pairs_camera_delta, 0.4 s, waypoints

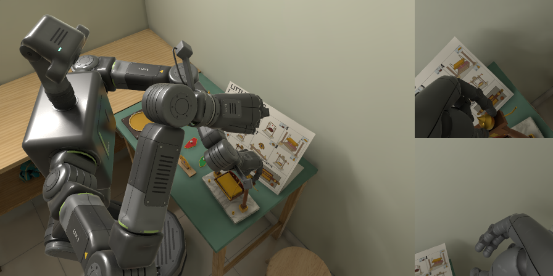R 81 -55 662, 21 10 97, 98 -5 -21, 22, tips 15 28 125, 24 65 126, 7 65 125, -10 40 66, -22 39 60. L 138 132 1005, 3 62 79, -84 44 -31, 0, tips 3 -36 124, 28 -58 126, 7 -45 70, -10 -42 61, -22 -41 56. Base. Camera 1110, 0 -63 -77

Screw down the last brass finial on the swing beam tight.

R: position x=+0 y=+0 z=+0 grip=+1 thumb thumb_x=+0 thumb_y=-1 thumb_z=+0 index index_x=+0 index_y=+0 index_z=+0 middle middle_x=+0 middle_y=+0 middle_z=+0 ring ring_x=+0 ring_y=+0 ring_z=+0 little little_x=+0 little_y=+0 little_z=+0 | L: position x=+0 y=+0 z=+0 rotation rx=+0.0 ry=+0.0 rz=+0.1 grip=+12 thumb thumb_x=+10 thumb_y=+9 thumb_z=+0 index index_x=-10 index_y=-8 index_z=+0 middle middle_x=+0 middle_y=+0 middle_z=+0 ring ring_x=+0 ring_y=+0 ring_z=+0 little little_x=+0 little_y=+0 little_z=+0 | base forward=+0 left=+0 turn_left=+0.0
